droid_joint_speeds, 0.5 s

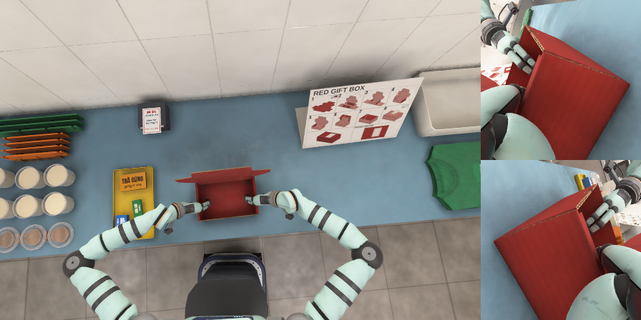R joints 85 69 -85 105 -69 34 99, 528 -126 829, 33 15 -93, -14 98 11, 61, tips 13 6 104, 18 84 105, 3 75 105. L joints 72 69 -70 116 -108 35 141, 504 111 829, 36 -10 -93, -5 99 -12, 55, tips 12 -6 105, 18 -75 105, 3 -72 105. Torso joints 166. Base. Camera 429 -64 1990, 21 0 -98, -2 -100 0

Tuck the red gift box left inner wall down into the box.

[-0.08, 0.00, 0.08, -0.03, 0.12, 0.04, -0.16, 0.29, 0.000, 0.000, 0.000, 0.000, -0.010, -0.001, 0.000, -0.003, 0.000, -0.03, 0.01, 0.02, -0.01, 0.11, -0.06, -0.10, 0.29, 0.000, 0.000, 0.000, 0.000, 0.002, 0.000, 0.000, 0.000, 0.000, 0.000, 0.000, 0.000, 0.000]
